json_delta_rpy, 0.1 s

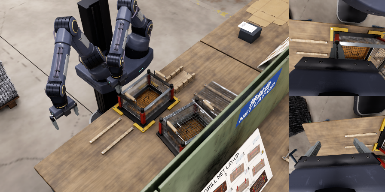R 286 -560 219, 0 0 -100, 0 100 0, 110. L 289 -219 165, 0 0 -100, 0 100 0, 3. Base. Camera 1244 -926 1430, -48 46 -75, 71 70 -4

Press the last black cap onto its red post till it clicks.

{"left": {"position": {"x": 0.1, "y": 0.3, "z": -2.0}, "grip": 0.06}}
